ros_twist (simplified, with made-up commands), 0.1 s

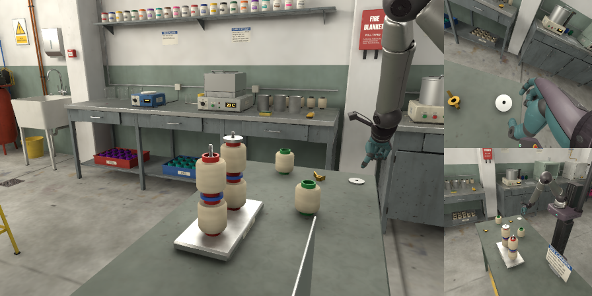R 368 -260 85, 24 -3 -97, -20 -98 -2, 38, tips 15 10 115, 15 83 116, 6 43 74, -10 40 66, -21 39 60. Base. Camera 399 922 456, 40 -88 -28, -91 -41 -1

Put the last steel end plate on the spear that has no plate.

twist: {linear: {x: 0.012, y: -0.037, z: -0.083}, angular: {x: 0.02, y: -0.01, z: -0.09}}
gripper: {position: 0.038}
thumb: {thumb_x: 0.000, thumb_y: 0.000, thumb_z: 0.000}
index: {index_x: 0.000, index_y: 0.000, index_z: 0.000}
middle: {middle_x: 0.000, middle_y: 0.000, middle_z: 0.000}
ring: {ring_x: 0.000, ring_y: 0.000, ring_z: 0.000}
little: {little_x: 0.000, little_y: 0.000, little_z: 0.000}
cmd_vel: {linear: {x: 0.000, y: 0.000}, angular: {z: 0.00}}
